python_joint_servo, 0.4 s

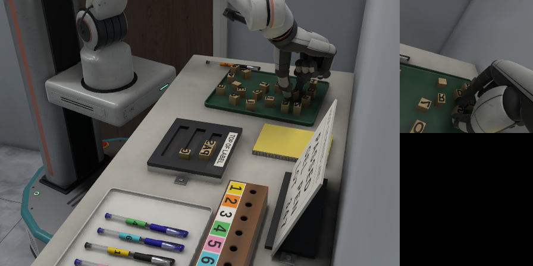R joints 15 27 83 18 88 -127, 661 2 35, 3 8 -100, 30 95 8, 3, tips 29 47 177, 30 84 178, 7 57 90, -14 54 83, -30 53 78. Torso joints 295. Camera 1029 -981 598, -46 70 -55, 84 54 -2
arm.servo_j([0.257, 0.463, 1.445, 0.317, 1.532, -2.219])
arm.gripper.move(0.003)
arm.move_thumb(0.029, 0.047, 0.177)
arm.move_index(0.030, 0.084, 0.178)
arm.move_middle(0.007, 0.057, 0.090)
arm.move_ring(-0.014, 0.054, 0.083)
arm.move_little(-0.030, 0.053, 0.078)
torso.move(0.295)

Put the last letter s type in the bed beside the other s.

arm.servo_j([0.249, 0.505, 1.319, 0.195, 1.738, -2.343])
arm.gripper.move(0.000)
arm.move_thumb(0.030, 0.052, 0.176)
arm.move_index(0.029, 0.079, 0.177)
arm.move_little(-0.030, 0.054, 0.078)
